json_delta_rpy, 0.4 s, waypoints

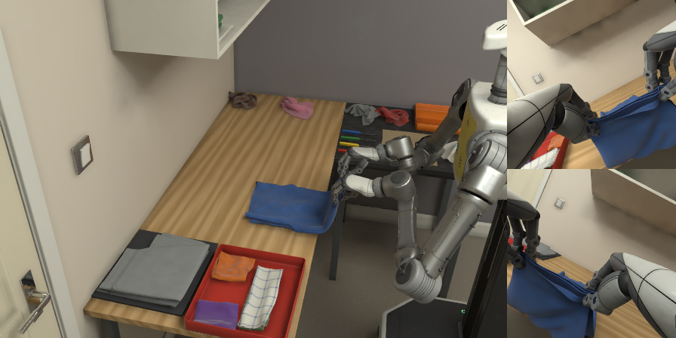R 495 -82 168, 50 19 -84, 86 0 51, 0, tips 17 39 135, 26 54 136, 7 55 137, -11 52 132. L 494 68 168, 50 -19 -85, -86 -1 -51, 0, tips 17 -41 135, 26 -56 136, 9 -58 137, -11 -51 132. Base. Camera 423 1569 1195, 21 -82 -53, -97 -25 0

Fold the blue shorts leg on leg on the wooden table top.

{"right": {"position": {"x": -19.7, "y": -1.1, "z": -19.6}, "rotation": {"roll": -0.4, "pitch": 5.3, "yaw": 0.0}, "thumb": {"thumb_x": 6.1, "thumb_y": 45.3, "thumb_z": -25.1}, "index": {"index_x": -8.1, "index_y": -26.4, "index_z": -14.8}, "middle": {"middle_x": -1.8, "middle_y": -16.8, "middle_z": -9.3}, "ring": {"ring_x": 0.0, "ring_y": -0.3, "ring_z": -0.1}}, "left": {"position": {"x": -20.1, "y": 0.2, "z": -20.0}, "rotation": {"roll": -0.1, "pitch": 5.2, "yaw": 0.0}, "thumb": {"thumb_x": 6.6, "thumb_y": -45.1, "thumb_z": -26.0}, "index": {"index_x": -8.1, "index_y": 27.5, "index_z": -14.5}, "middle": {"middle_x": -3.6, "middle_y": 18.3, "middle_z": -10.0}, "ring": {"ring_x": 0.0, "ring_y": -0.8, "ring_z": 0.0}}}
